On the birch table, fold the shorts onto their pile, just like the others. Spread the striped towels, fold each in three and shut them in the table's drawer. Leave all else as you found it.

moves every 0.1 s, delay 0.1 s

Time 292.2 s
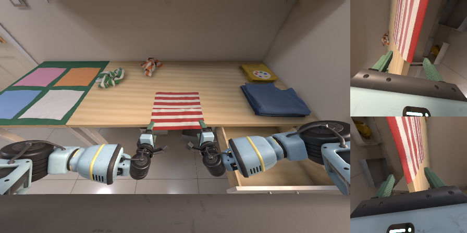C551 R534631338493534594500406534080e604572288 L473630336506534594500594466081e398584279 E500552

R500500514e497494504 L500499514
R500500513 L500500512
R500500510 L500500509
R500500505 L500500505
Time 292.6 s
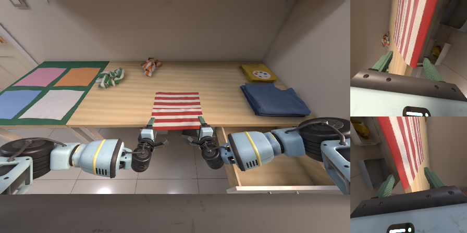C551 R534632343493534594500406534080e603570289 L473629341506534594500594466081e398583280 E500552

R500499501
hold
hold
R500500499500500500487 L500500499500500500486
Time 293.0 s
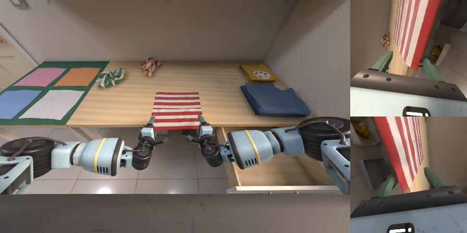C551 R534631344493534594500406534080e603570289 L473629342506534594500594466081e399583280 E500552

R500499498500500500474 L500500498500500500473
R500499498 L500500498
R500499498500500500483 L500499498500500500475
R500499498 L500499498
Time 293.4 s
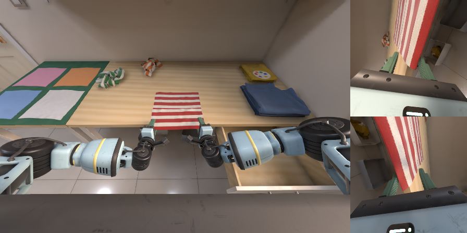C551 R534631344493534594500406534040e603570289 L473629342506534594500594466040e398583280 E500552

R500500498500500500487 L500499498500500500487
R500500498 L500500498
R500499498500500500486 L500500498500500500486
R500499498 L500499498
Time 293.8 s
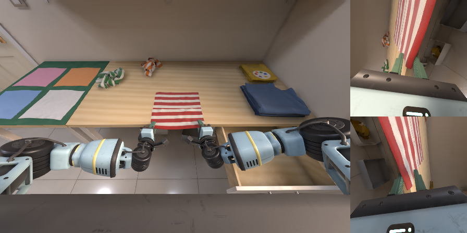C551 R534631343493534594500406535014e604570289 L473629341506534594500594466013e398583280 E500552

R500499498500500500493 L500499498500500500493
R500499498500500500494 L500499498500500500494
R500500498500500500495 L500499498500500500495
R500500499
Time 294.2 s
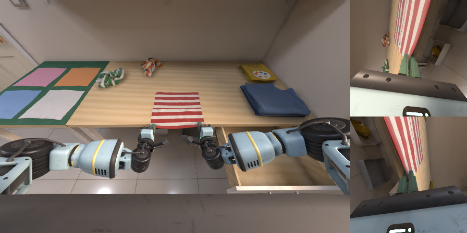C551 R534630342493534594500406534004e604570289 L473629340506534594500594466004e398583280 E500552

hold
hold
L500500500
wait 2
R500497498498500500500 L500497498498500500500e499495504
R500494496495500500500 L500494497495500500500
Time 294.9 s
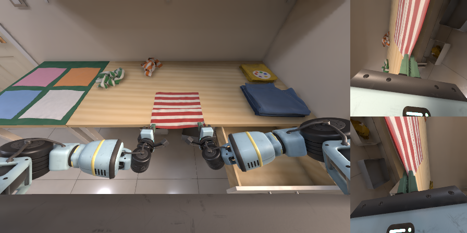C551 R534630342493535593500406535003e604570288 L473628339506535594500594465003e398583279 E500552

R501490494492500500500 L500491495492500500500
R501488493490500500500e507481502 L499489493490500500500
R500487492490500500500 L499488492490500500500
R500487491490500500500 L499488493490500500500
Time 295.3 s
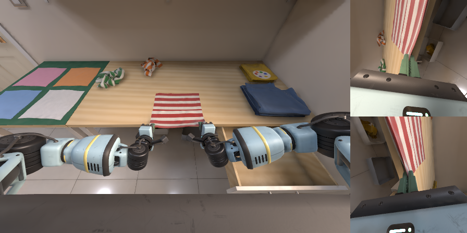C551 R535625338493548588500412548003e607563289 L472623337507547588501588452003e395577281 E500552

R501487491490500500500 L500488492490500500500
R500487492490500500500 L500487492490500500500
R500487492491500500500 L500487492491500500500
R500487492491500500500 L500487492491500501500
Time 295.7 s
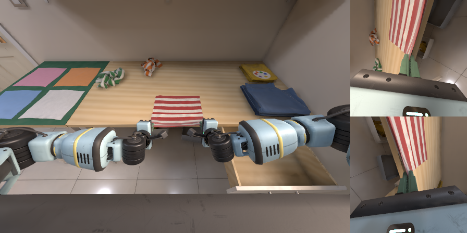C551 R535620335493559581500419559002e609558289 L472618333507558581501581441003e394573282 E500552

R500487491491499500500 L500486492491500501500
R500487491491500500500e503482501 L500487491491500500500
R500487491491500500500e502482501 L500487491491500500500
R500487491491500499500 L500487491491500500500
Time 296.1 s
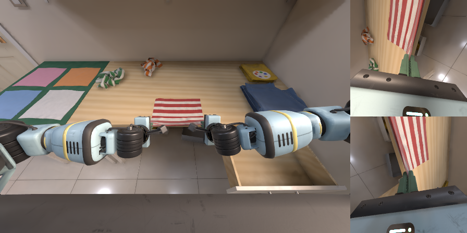C551 R535614331492569572500428569002e612551289 L472613329507569572500572431003e393569284 E500552

R501487490492500499500 L499487491492500500500e499487504
R500487490492500500500 L499487491492500500500e499487504
R500487490492500500500 L500487490492500500500e500488504
R500488490492500500500 L500487490492499500500
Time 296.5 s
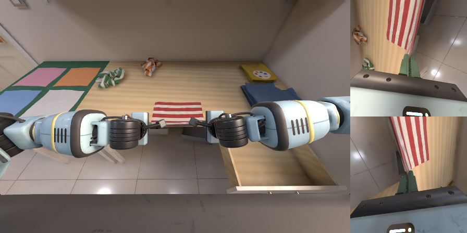C551 R535608327492577563499437578002e613545289 L472606325507577563500563422003e392563286 E500552

R500490491493500500500 L500490491493500500500
R500493493495500500500 L500492494495500500500
R500496497 L500496497
hold
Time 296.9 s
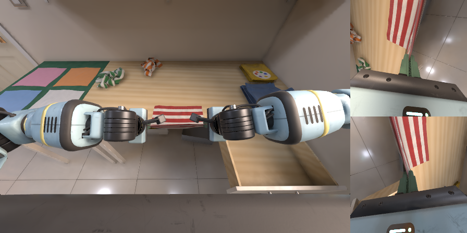C551 R535604323492583556499444583002e614540288 L472602322507583556501556417003e392559287 E500552

hold
hold
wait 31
R501500496499500500500 L500500496499500500500
R501500492 L499500492
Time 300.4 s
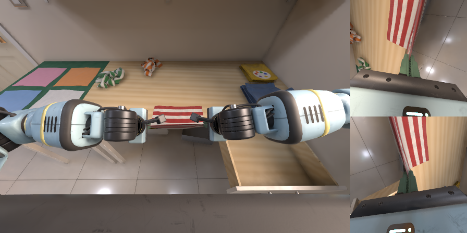C551 R535604323492583556499444583002e614540288 L473602322507583556501556417003e392559287 E500552

R500500490499500500500 L499501490499500500500
R500501490498500500500 L500501491498500500500
R500501494 L500501494
L500500498
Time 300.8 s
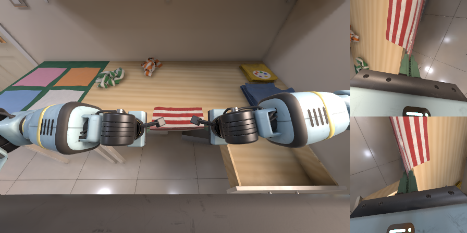C551 R535604319492584554499446584002e614540288 L473602318507584554501555416003e392560287 E500552

hold
hold
hold
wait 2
R500497503498500500500 L500497503498500501500
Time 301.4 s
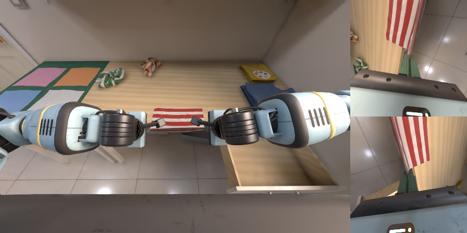C551 R535604319492584554499446584002e614540288 L473602318507584554501554416003e392560287 E500552

R500494507497500500500 L500494507497500500500
R501491511495500500500 L501492510495500500500
R501490512494500500500 L501491512494500500500
R501491513493500500500e499488500 L501491514493500500500
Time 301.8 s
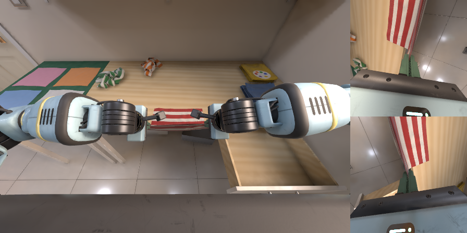C551 R535600323493587548499452588002e614537288 L473599322507587548501548413003e393557288 E500552

R500493514493500500500 L501494514493500500500
R500497515494500500500 L501496515494500500500
R500500515494500500500 L500500515494500500500
R500501516495500500500 L500501516495500500500
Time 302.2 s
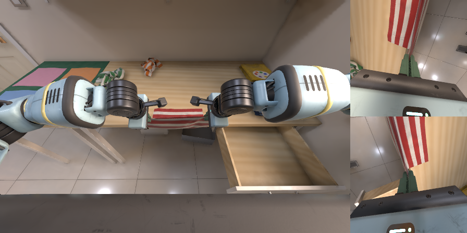C551 R535599329492591540499460592002e613535289 L473598328507591541501541409003e395555289 E500552

R500501517496500500500 L500502516496500500500
R500503516496500500500 L500503516496500500500
R500504516496500500500 L500504517496500500500
R500504517496500500500 L500505517496500500500
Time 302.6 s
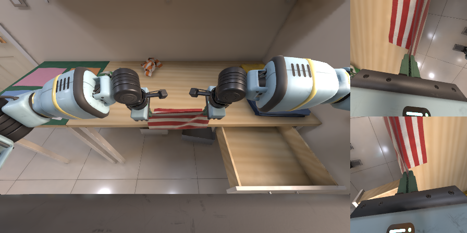C551 R535600336493594534499466594002e611535290 L473599335507594534501534406003e397555291 E500552

R499504517496500500500 L500505516496500500500
R500505516496500500500 L500505515496500500500
R500505515496500500500e490500506 L500505515496500500500
R500506514497500500500 L501507514497500500500e508498505
